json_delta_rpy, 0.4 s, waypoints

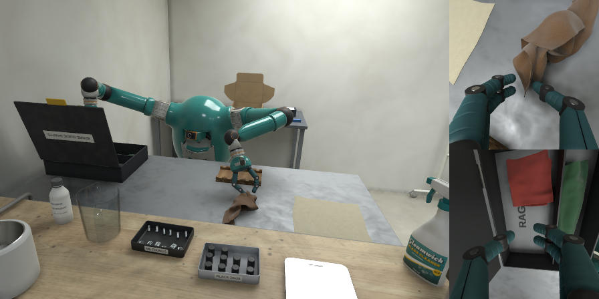R 490 -421 173, 14 0 -99, -99 0 -14, 30, tips 0 -24 145, 12 23 147, -12 23 146. L 607 337 37, 42 38 -82, 30 -91 -27, 26, tips 0 22 145, 12 -21 146, -12 -21 146. Base. Camera 1670 389 621, -92 -14 -36, -16 99 3

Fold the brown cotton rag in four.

{"right": {"position": {"x": -0.1, "y": 0.1, "z": 0.2}, "rotation": {"roll": 0.0, "pitch": 0.0, "yaw": 0.1}, "thumb": {"thumb_x": 0.0, "thumb_y": -0.6, "thumb_z": 0.0}, "index": {"index_x": 0.0, "index_y": 0.1, "index_z": -0.1}, "middle": {"middle_x": 0.0, "middle_y": 0.0, "middle_z": 0.3}}, "left": {"position": {"x": 3.3, "y": 3.0, "z": -6.0}, "rotation": {"roll": 0.0, "pitch": -0.1, "yaw": -0.1}, "thumb": {"thumb_x": 0.0, "thumb_y": 0.4, "thumb_z": 0.1}, "index": {"index_x": 0.0, "index_y": 0.1, "index_z": 0.1}, "middle": {"middle_x": 0.0, "middle_y": 0.3, "middle_z": 0.2}}, "base": {"forward": 0.0, "left": 0.1, "turn_left": 0.0}}
